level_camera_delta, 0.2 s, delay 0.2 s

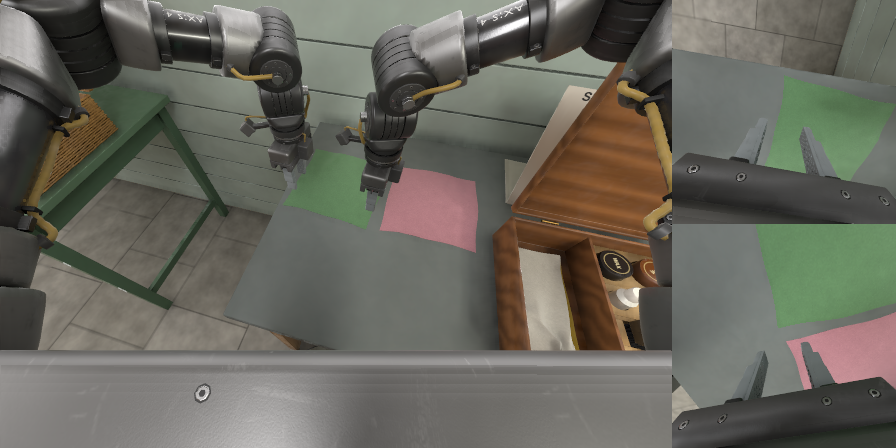R 87 458 368, 0 100 0, 34 0 94, 45. L -95 458 433, 0 100 -1, 34 0 94, 44. Base. Head 0 57. Camera 584, 0 84 54, 100 0 0

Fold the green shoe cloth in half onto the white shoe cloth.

R498525554500499501500 L499525552501499501500 B500500500
